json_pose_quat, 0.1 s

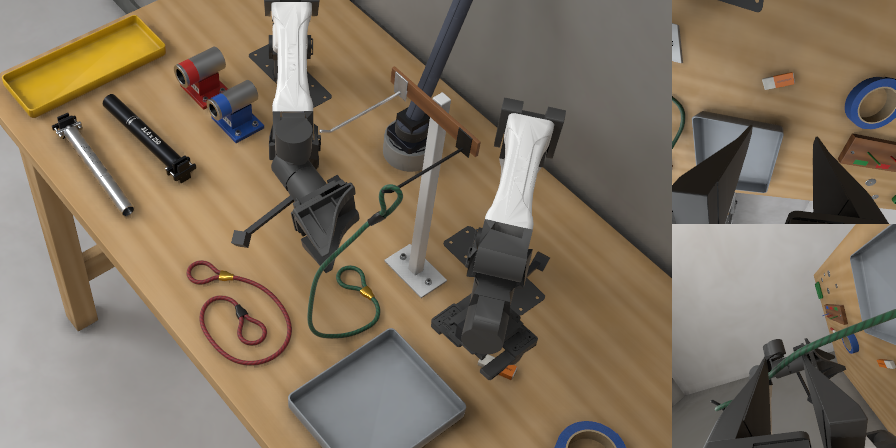R 397 236 242, 13 99 1, -15 3 -99, 42. L 232 466 139, 2 4 -100, -3 100 4, 75. Camera 1035 1000 1597, -40 -47 -79, -78 62 3
{"right": {"position": [0.397, 0.236, 0.242], "rotation": [0.711, -0.696, 0.101, 0.008], "gripper": 0.042}, "left": {"position": [0.232, 0.466, 0.139], "rotation": [0.010, -0.016, 1.000, 0.019], "gripper": 0.075}}

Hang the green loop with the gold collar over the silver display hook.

{"right": {"position": [0.414, 0.217, 0.216], "rotation": [0.644, -0.737, 0.192, 0.068]}}
